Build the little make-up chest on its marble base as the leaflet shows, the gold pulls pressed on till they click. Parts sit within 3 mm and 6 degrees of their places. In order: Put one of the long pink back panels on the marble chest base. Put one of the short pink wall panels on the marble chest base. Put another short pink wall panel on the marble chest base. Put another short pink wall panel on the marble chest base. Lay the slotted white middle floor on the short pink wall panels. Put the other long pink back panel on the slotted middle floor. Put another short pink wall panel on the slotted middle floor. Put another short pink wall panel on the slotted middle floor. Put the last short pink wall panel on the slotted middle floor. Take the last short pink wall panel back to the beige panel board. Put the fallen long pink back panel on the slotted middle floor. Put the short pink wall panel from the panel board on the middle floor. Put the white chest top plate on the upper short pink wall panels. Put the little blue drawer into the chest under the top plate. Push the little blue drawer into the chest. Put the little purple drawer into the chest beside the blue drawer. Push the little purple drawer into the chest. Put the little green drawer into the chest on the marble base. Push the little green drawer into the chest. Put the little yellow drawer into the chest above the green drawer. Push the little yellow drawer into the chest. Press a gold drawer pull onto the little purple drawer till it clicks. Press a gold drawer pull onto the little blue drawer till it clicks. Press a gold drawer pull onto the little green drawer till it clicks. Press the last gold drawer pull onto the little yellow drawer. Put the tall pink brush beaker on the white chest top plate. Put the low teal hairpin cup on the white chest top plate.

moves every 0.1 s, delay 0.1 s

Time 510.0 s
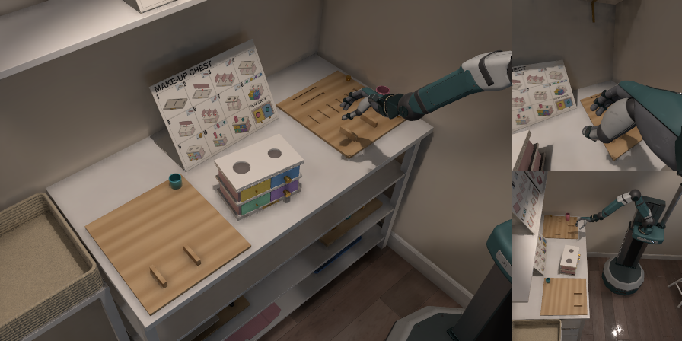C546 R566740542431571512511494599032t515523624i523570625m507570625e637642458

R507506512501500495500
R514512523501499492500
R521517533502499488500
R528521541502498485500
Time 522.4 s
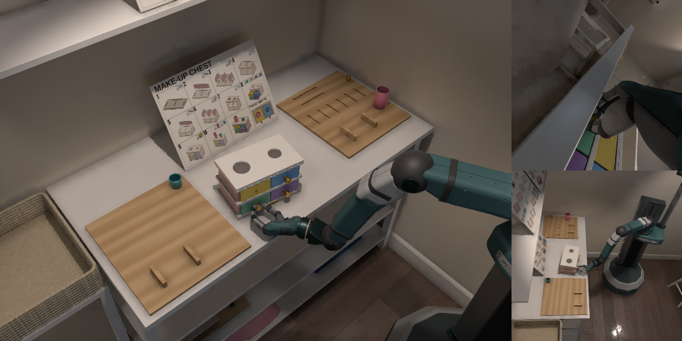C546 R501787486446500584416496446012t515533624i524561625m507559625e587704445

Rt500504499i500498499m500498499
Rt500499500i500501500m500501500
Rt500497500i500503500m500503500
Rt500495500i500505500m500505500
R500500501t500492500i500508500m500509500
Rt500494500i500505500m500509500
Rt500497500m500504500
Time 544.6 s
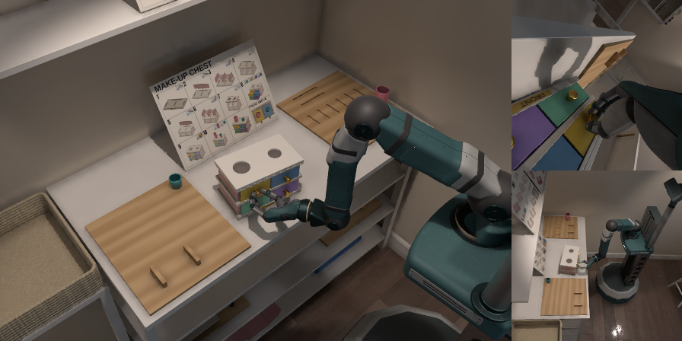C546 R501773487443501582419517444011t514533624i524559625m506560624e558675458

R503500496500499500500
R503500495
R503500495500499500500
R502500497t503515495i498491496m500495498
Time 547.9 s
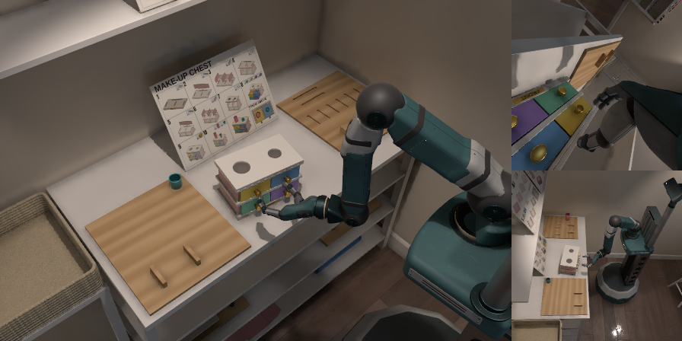C546 R512763482444509582419514443068t515505624i524588625m506588625e563664455

R523465534485512500500
R519475542483515500500
R515486549482516500500
R513493553482517501500
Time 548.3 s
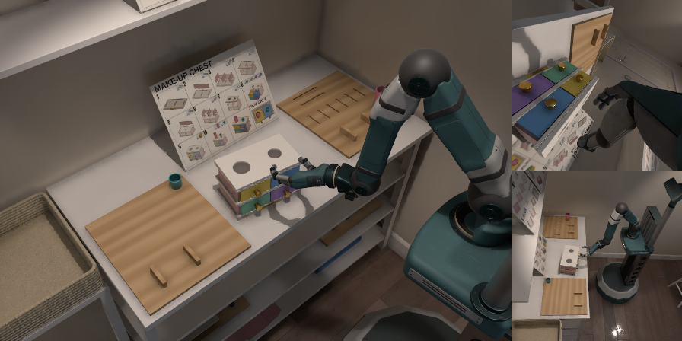C546 R522750498460529587409503458068t515505624i524588625m506588625e582645457

R514497554482518502500
R516498554482518502500
R519497554482519503500
R522497554483519504500
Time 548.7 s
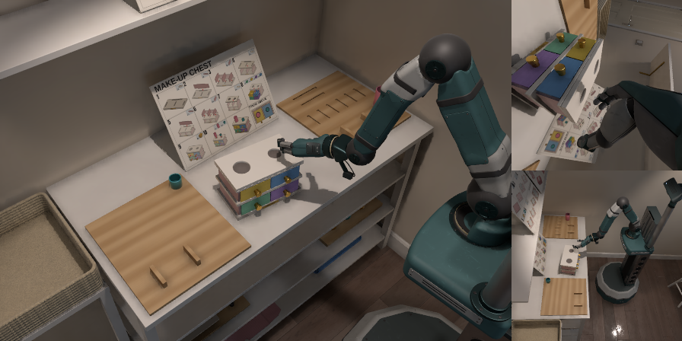C546 R529750521482552583402492484068t515505624i524588625m506588625e592640462

R525497554483520504500
R528498554484520505500
R531498553484521506500
R534499552484521506500
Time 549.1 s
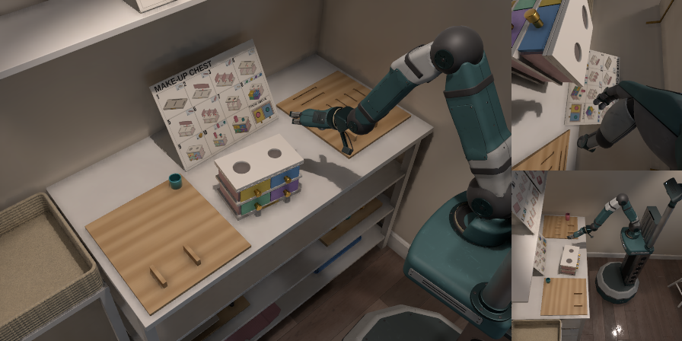C546 R541749543501572570403484517068t515505624i524588625m506588625e599639468

R538498551485521506500
R540498550486522507500
R543499549487522508500
R546500547487523508500
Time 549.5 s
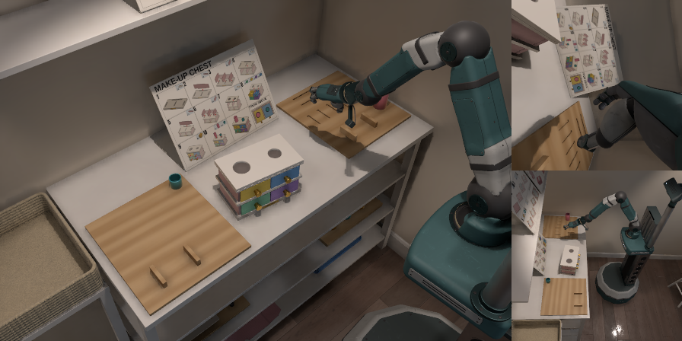C546 R557749564512586549416483552068t515505624i524588625m506588625e606640475

R548499546487523508500
R551500545488523508500
R552504544489523508500
R553508544490523509500
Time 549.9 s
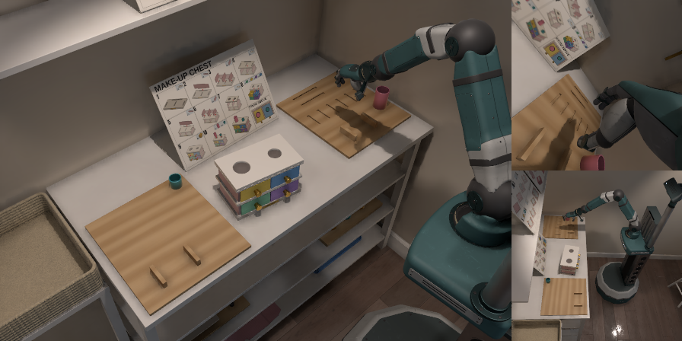C546 R578750583514596526442487580068t515505624i524588625m506588625e612644484

R553513546491522508500
R551518546492521508500
R547522545493519507500
R543524542494517506500
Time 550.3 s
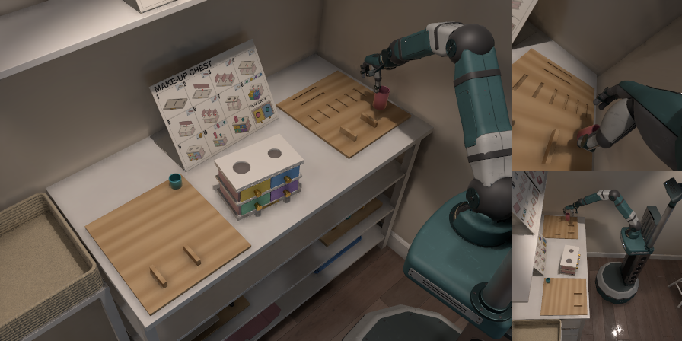C546 R599756602506599508473494596068t515505624i524588625m506588625e619654497

R535522535496513505500
R526519527498510503500
R518514518499506502500
R510509511500503501500
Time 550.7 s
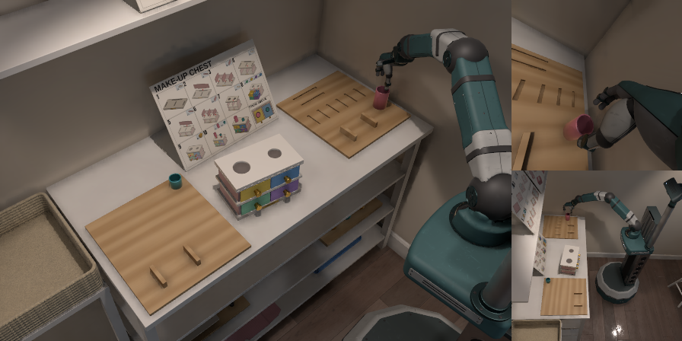C546 R613764615500600500491500600068t515505624i524588625m506588625e625670508

R505504505
R502502501
R501500500500500500500
R500500500
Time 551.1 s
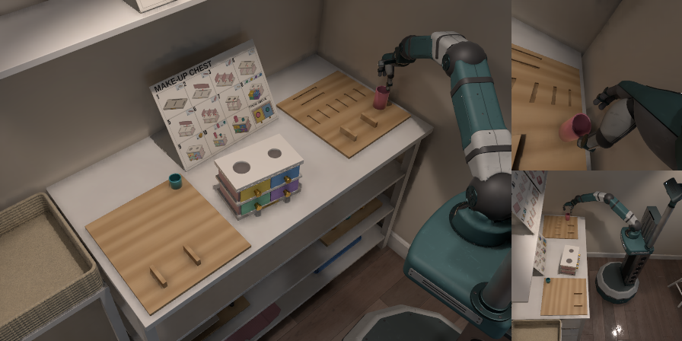C546 R614766617500600500493500600068t515505624i524588625m506588625e626674510

hold
R500501500
R500507500
R499515500
R499521500
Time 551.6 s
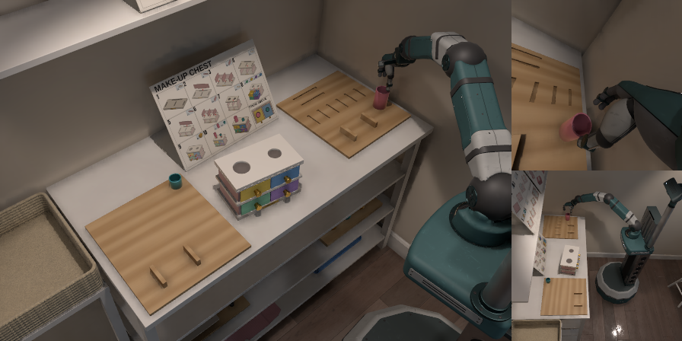C546 R615767617500600500493500600068t515505624i524588625m506588625e626675511

R499525500
R500520500
R500515499
R500507500501500500500
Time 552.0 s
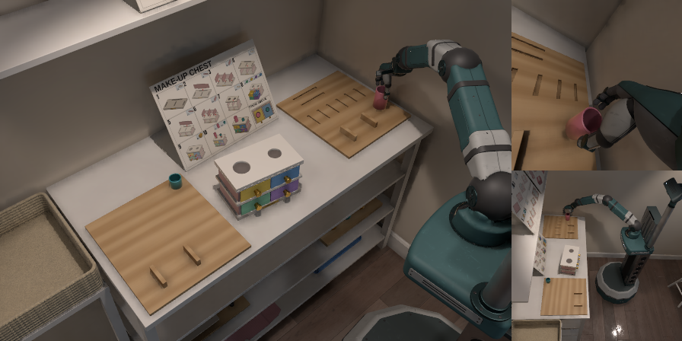C546 R614777617500600500493500600068t515505624i524588625m506588625e626680513

hold
hold
Rt500505500i500494500m500495500
hold
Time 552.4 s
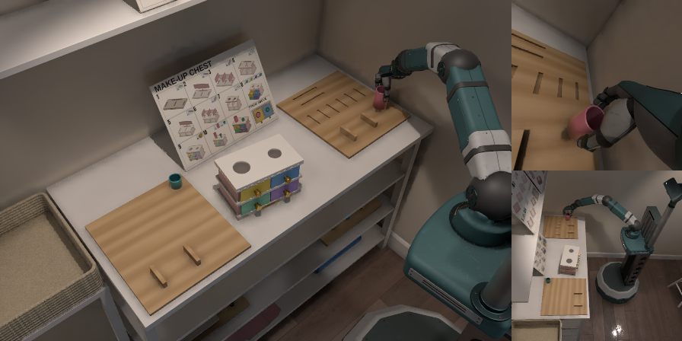C546 R614779618500600500493500600068t515505624i524588625m506588625e626681513

Rt500505500i500494500m500495500
Rt500504500i500495500m500495500
Rt500504500i500495500m500495500
Rt500504500i500495500m500495500
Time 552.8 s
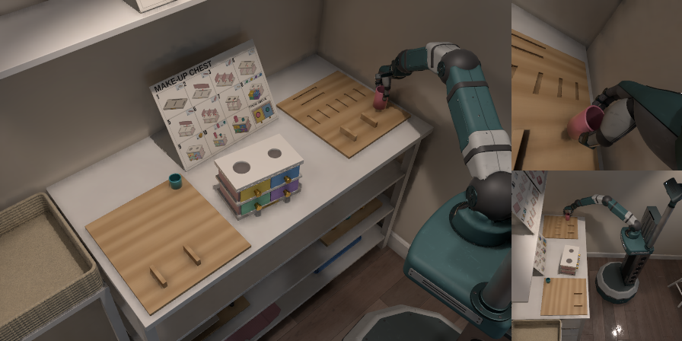C546 R614779618500600500493500600054t515511624i524580625m506581625e626681513

Rt500504500i500495500m500495500
Rt500504500i500495500m500496500
Rt500504500i500496500m500496500
Rt500499500i500501500m500496500
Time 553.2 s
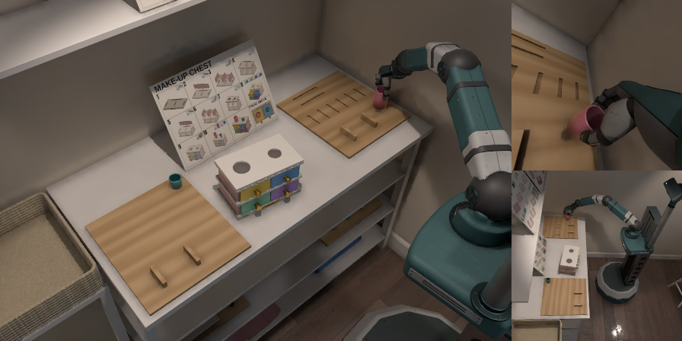C546 R614779618500600500493500600046t515515624i524575625m506576625e626681513

Rm500499500
Rt500507500i500497500m500499500
Rt501514498i500493499m500497499
Rt501518497i499491499m500494498
Rm500493498
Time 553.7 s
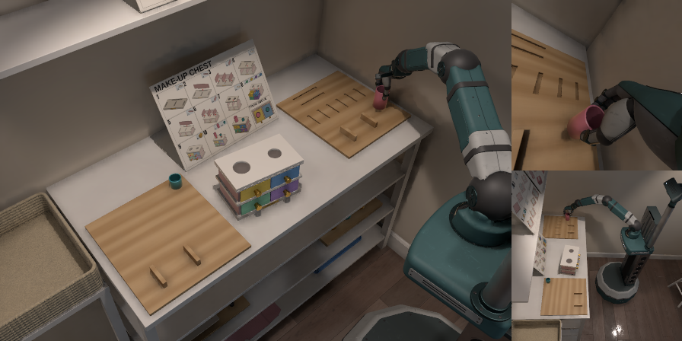C546 R614779618500600500493500600044t515516625i524575625m506575625e626681513

Rt501516497i499490498m500491498
hold
Rm500492498
hold
R500499500
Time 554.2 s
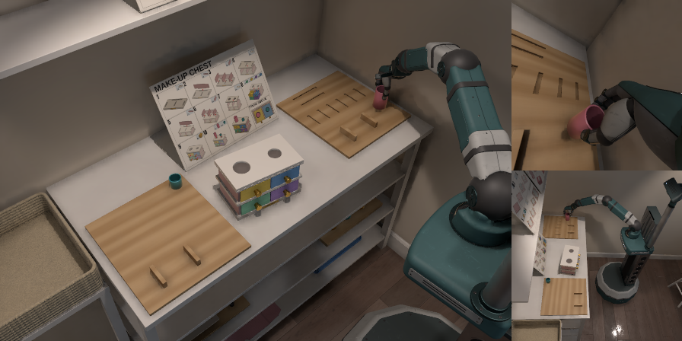C546 R614779618500600500493500600043t515516624i524574625m506574625e626681513

R500493500
R500486500
R500477500
R498470499
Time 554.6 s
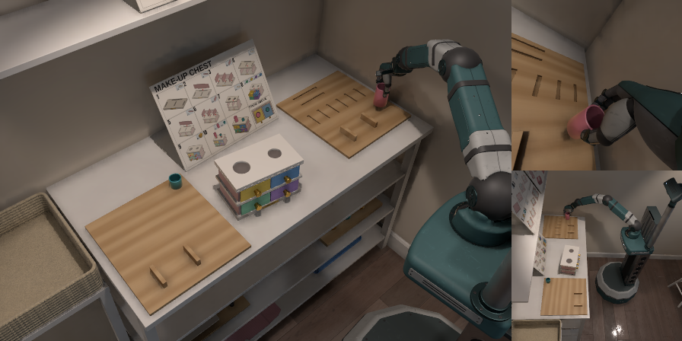C546 R614775617500600500493500600043t515516624i524574625m506574625e626679512

R488470497500498500500
R475473494500496500500
R455477488500493500500
R438481481500490500500
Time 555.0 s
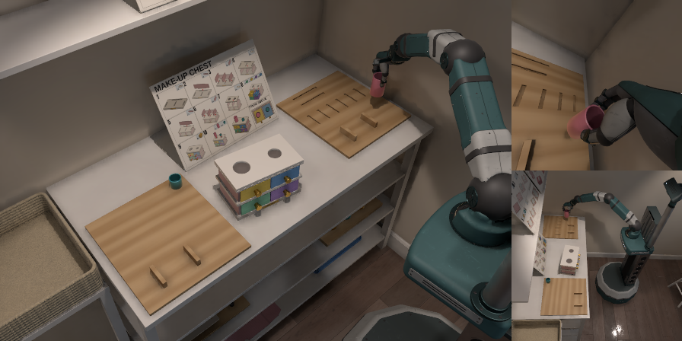C546 R606762616499600501489499599043t515516624i524574625m506574625e624672509

R429481474499488500500
R426481470499488500500
R426480466500487500500
R426480462500487500500
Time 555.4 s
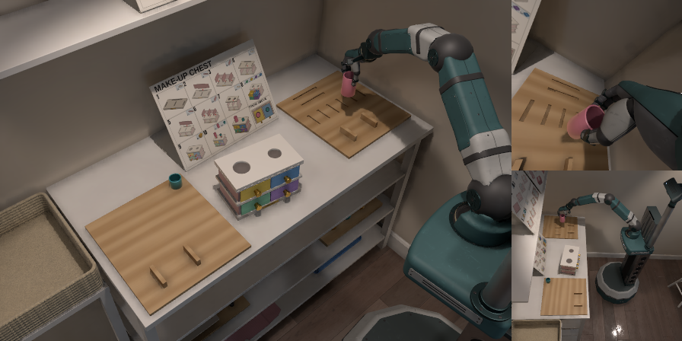C546 R576754604500600500471500596043t515516624i524574625m506574625e612664502

R428481458500487500500
R430483455499487500500
R433484452499487500500
R436485448500487500500
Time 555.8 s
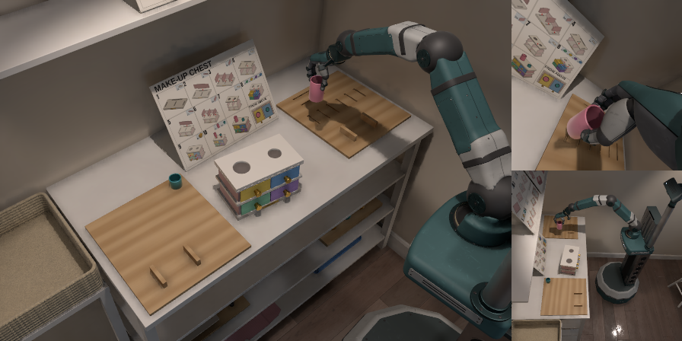C546 R546746585500600500452500588043t515516624i524574625m506574625e602657493

R438486445500487501500
R441488443499487501500
R445489440499487500500
R448490437499487500500
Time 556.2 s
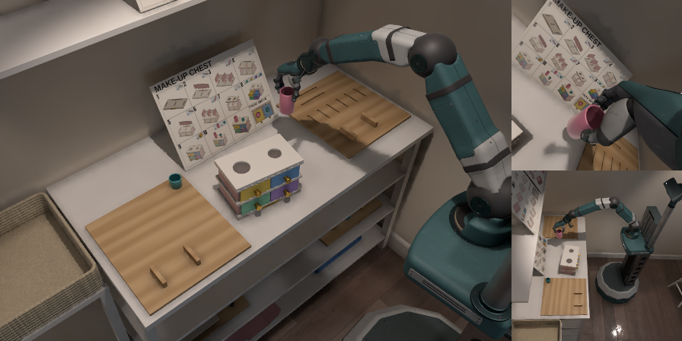C546 R520740562500600501436500577043t515516624i524574625m506574625e593651481

R451491434499487500500
R455493432500487500500
R460493432500487500500
R464494432499487500500
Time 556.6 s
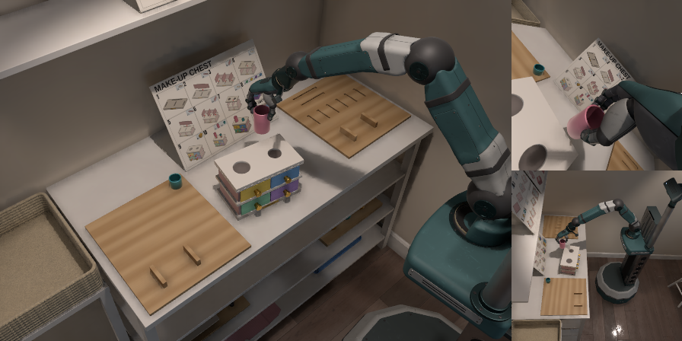C546 R500736533500600501421500562043t515516624i524574625m506574625e588646470

R470496438499489500500
R477498448500491501500
R485506461500493500500
R490514474499496500500
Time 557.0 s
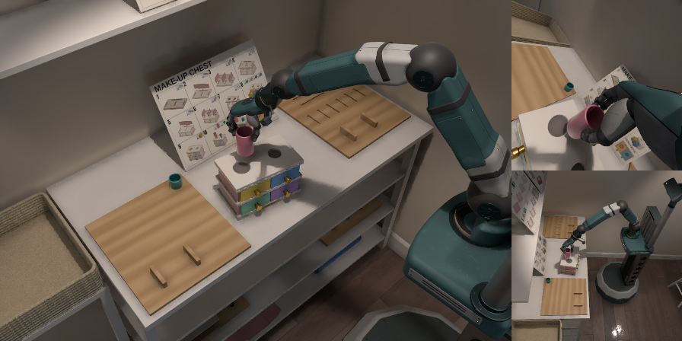C546 R489735509500600501413499549043t515516624i524574625m506574625e585643460

R494516486499498500500
R497512494
R500506498
hold
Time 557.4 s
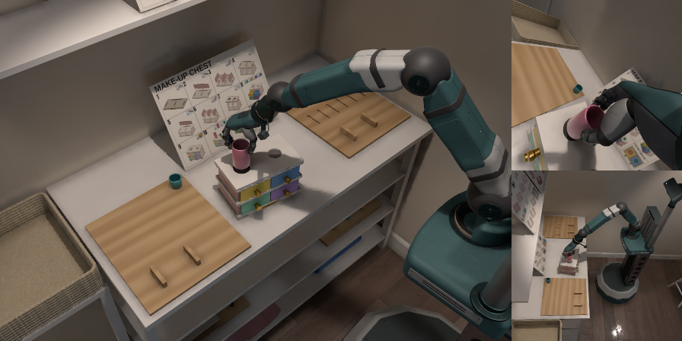C546 R487741504500600500411500546043t515516624i524574625m506574625e583645459

hold
hold
R500504500500500501500
R500509500
R500510500
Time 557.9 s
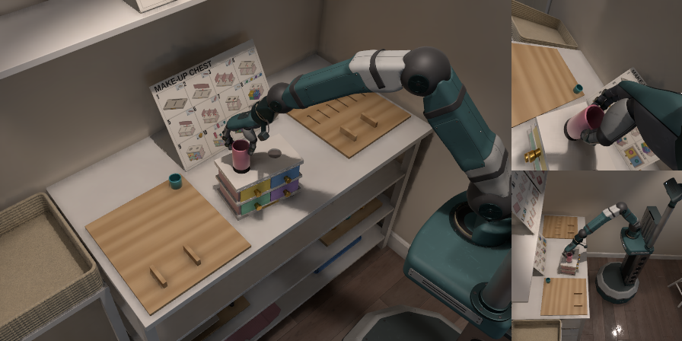C546 R487742504500600500411499546043t515516624i524574625m506574625e582645459

R500508500
R501506500
R501505500
hold
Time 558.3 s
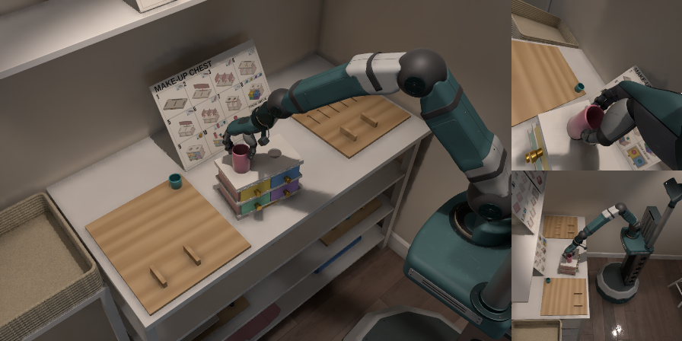C546 R487746504499600500411499546043t515516624i524574625m506574625e581646459

hold
Rt501513498i499493499m500494498
Rt500504500i500498500m500498500
Rt500499500i500501500m500501500
Rt500497500i500503500m500503500
Rt500495500i500505500m500505500
Rt500490500i500511500m500512500
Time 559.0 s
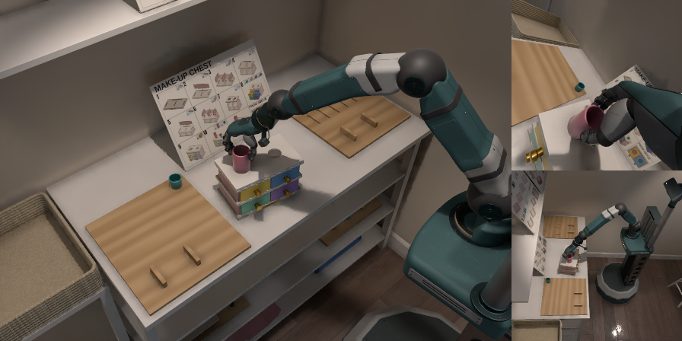C546 R487746504499600500411499546046t515514624i524576625m506575625e581647459

Rt500494500m500510500
Rt500497500i500506500m500506500
hold
hold
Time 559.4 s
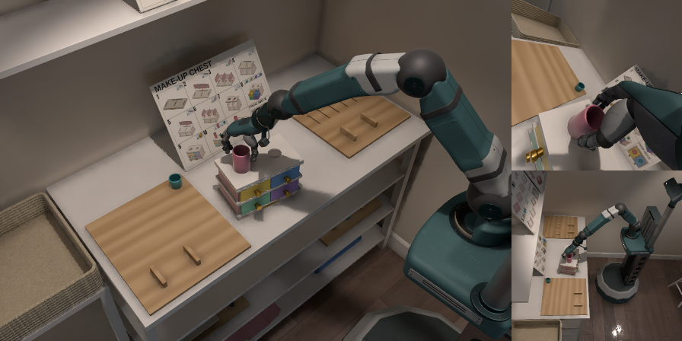C546 R487746504499600500411499546064t515507624i524586625m506586625e581647459

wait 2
R500493500t500504500i499498500m500498500
R500485500t501513499i499494500m500494499
R500477502t500506500i500497500m500498500
R499474505500501500500t501515498i500492499m500492499
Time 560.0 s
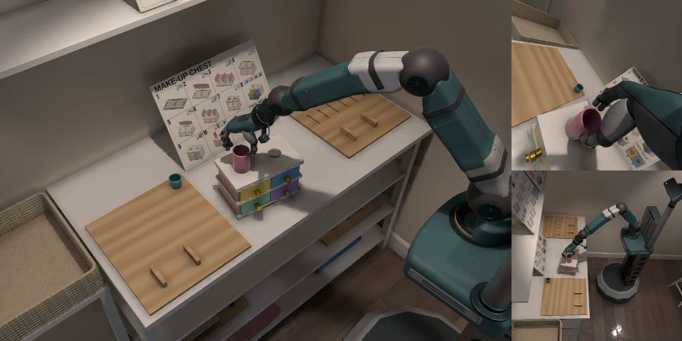C546 R487742504499600500411499546053t515514624i523583625m506582625e582645459

R498482514500502500500t500495500i500501500m500501501
R498494526500503500500
R497506542500505499500
R497514556500507500500
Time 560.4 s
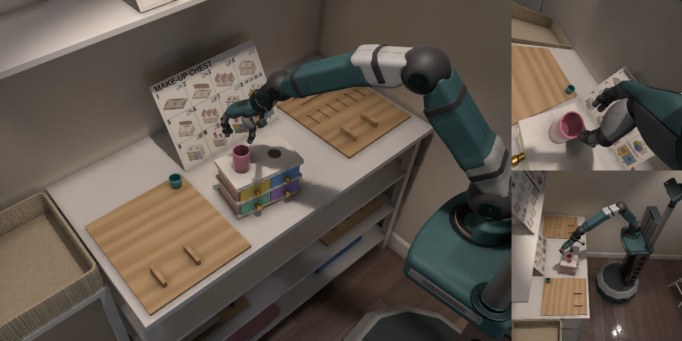C546 R486736512500600501413499550055t516513624i524582625m506582626e583645460

R499523563500508500500
R502530564501508500500
R505535559501507500500
R507536553501507500500
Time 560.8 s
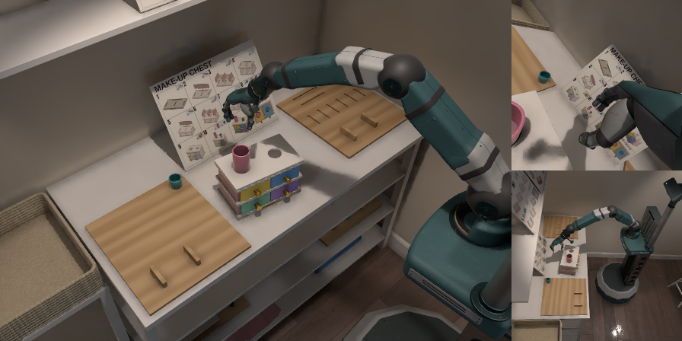C546 R486747539501600500420500560057t515511624i524583625m506583626e577659473

R507531543501506501500
R506525534501504501500
R505517523501503500500
R503510514
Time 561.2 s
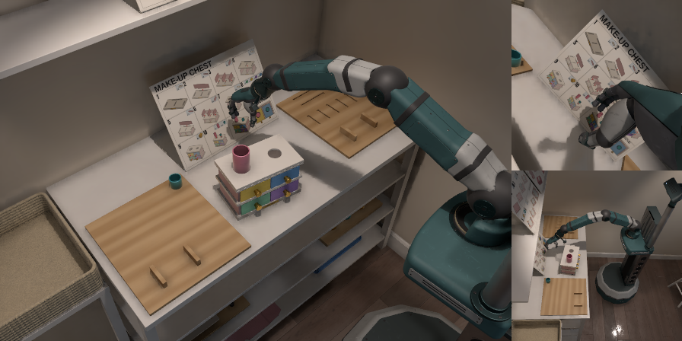C546 R488759556501600500424501566057t515511624i524583625m506583626e574674484

R502504507
hold
hold
hold
B502500504
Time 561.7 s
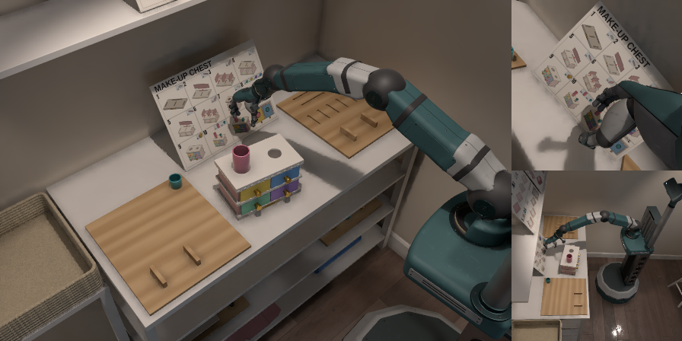C546 R489761559501600501425500566057t515511624i524583625m506583626e573677486

B509500517
B517501534
R498501499 B525501549
R498501499 B530501557
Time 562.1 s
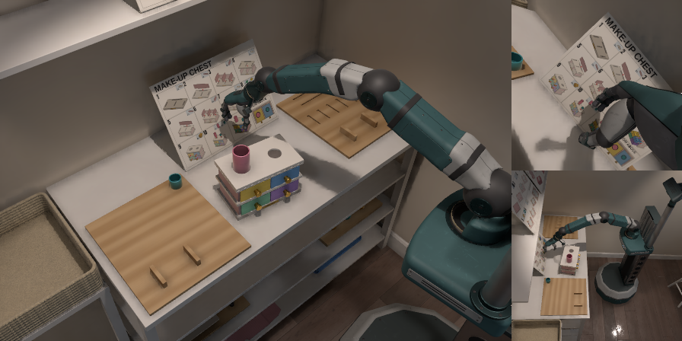C546 R479761552501600501421500562057t515511624i524583625m506583626e567677485

R499500500 B532502561
B531502562
B528501554
B521501541
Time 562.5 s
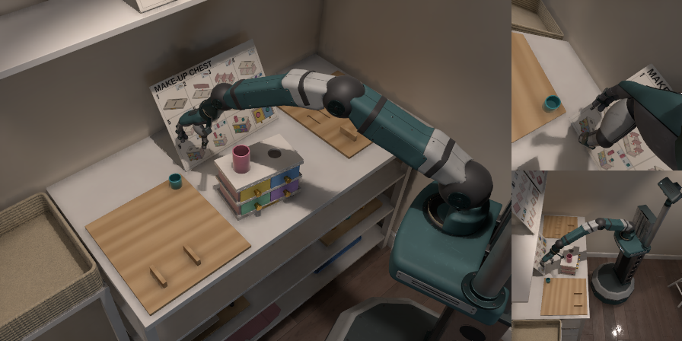C546 R446761528501600501411500546057t515511624i524583625m506583626e546677478

B513500526
R502499500
R502499501
hold
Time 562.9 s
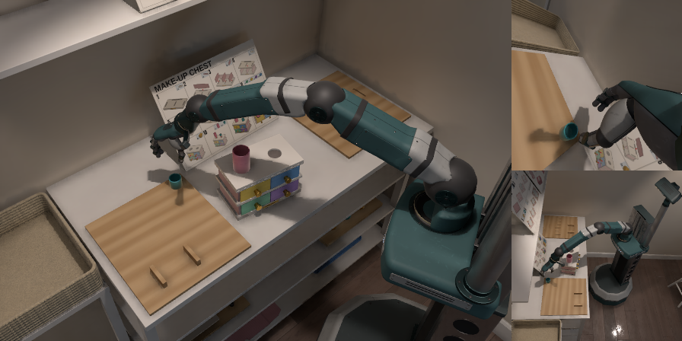C546 R434761516501600501408500538057t515511624i524583625m506583626e537677474

hold
hold
hold
hold
